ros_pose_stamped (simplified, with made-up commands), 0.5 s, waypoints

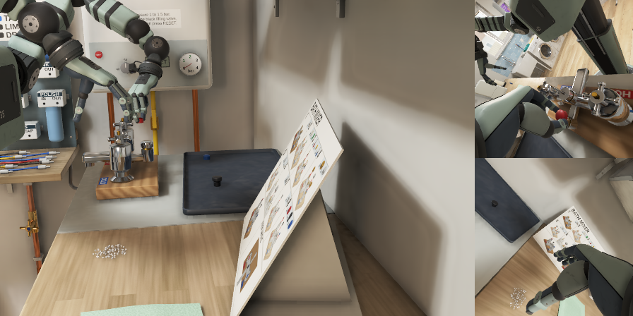R 402 -209 248, 0 0 -100, 100 0 0, 81, tips 13 -10 103, 18 89 104, 3 90 105, -11 90 102. L 390 219 165, 2 0 -100, 37 93 1, 8, tips 13 -25 104, 13 -53 106, 5 -38 53, -8 -37 47. Base. Camera 663 -1212 433, -1 97 -26, 100 0 -2
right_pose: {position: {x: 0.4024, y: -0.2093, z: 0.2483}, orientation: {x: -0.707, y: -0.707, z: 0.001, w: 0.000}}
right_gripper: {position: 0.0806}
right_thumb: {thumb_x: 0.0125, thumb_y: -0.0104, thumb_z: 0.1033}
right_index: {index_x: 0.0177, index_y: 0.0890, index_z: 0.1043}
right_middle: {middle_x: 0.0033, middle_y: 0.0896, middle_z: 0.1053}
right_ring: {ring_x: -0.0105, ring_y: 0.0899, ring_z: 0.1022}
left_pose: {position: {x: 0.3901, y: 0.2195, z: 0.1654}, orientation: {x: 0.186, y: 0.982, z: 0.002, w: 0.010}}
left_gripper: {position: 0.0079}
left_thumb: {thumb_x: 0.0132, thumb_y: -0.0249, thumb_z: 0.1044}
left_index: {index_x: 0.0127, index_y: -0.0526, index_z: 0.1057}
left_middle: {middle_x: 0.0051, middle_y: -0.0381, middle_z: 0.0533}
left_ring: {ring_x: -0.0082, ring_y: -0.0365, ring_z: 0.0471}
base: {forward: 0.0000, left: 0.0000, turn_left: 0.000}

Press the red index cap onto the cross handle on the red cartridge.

right_pose: {position: {x: 0.4024, y: -0.2097, z: 0.2482}, orientation: {x: -0.707, y: -0.707, z: 0.001, w: 0.000}}
left_pose: {position: {x: 0.3334, y: 0.2610, z: 0.1785}, orientation: {x: 0.309, y: 0.951, z: 0.005, w: 0.004}}
left_gripper: {position: 0.0000}
left_thumb: {thumb_x: 0.0132, thumb_y: -0.0319, thumb_z: 0.1024}
left_index: {index_x: 0.0137, index_y: -0.0456, index_z: 0.1037}
left_middle: {middle_x: 0.0050, middle_y: -0.0382, middle_z: 0.0533}
left_ring: {ring_x: -0.0082, ring_y: -0.0366, ring_z: 0.0471}
base: {forward: -0.0001, left: 0.0001, turn_left: 0.000}
